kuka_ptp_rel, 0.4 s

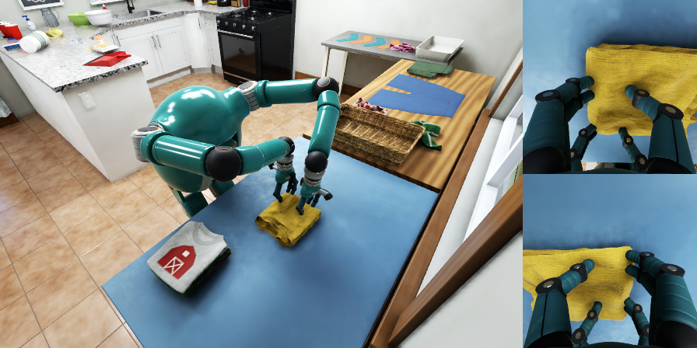R joints 127 23 -96 99 94 -70 11, 399 97 808, 7 -1 -100, 0 100 -1, 44, tips 0 -31 145, 12 30 147, -12 29 147. L joints 126 51 -107 97 -73 66 -24, 502 97 809, -6 0 -100, 0 -100 0, 43, tips 0 31 146, 12 -30 147, -12 -29 147. Torso joints 386. Base. Camera 838 -491 1574, -52 54 -66, 73 68 -3

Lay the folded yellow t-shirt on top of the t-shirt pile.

R: PTP_REL {A1 0.38, A2 5.23, A3 2.12, A4 3.13, A5 3.17, A6 -0.41, A7 -2.64}
R: GRIP(56.6)
R: SET_thumb({thumb_x 0.0, thumb_y 1.9, thumb_z 0.1})
R: SET_index({index_x 0.0, index_y -1.1, index_z 0.1})
R: SET_middle({middle_x 0.0, middle_y -0.4, middle_z 0.1})
L: PTP_REL {A1 2.80, A2 -2.33, A3 0.82, A4 -1.36, A5 -0.10, A6 2.42, A7 2.11}
L: GRIP(57.9)
L: SET_thumb({thumb_x 0.0, thumb_y -0.4, thumb_z 0.3})
L: SET_index({index_x 0.0, index_y 0.5, index_z 0.7})
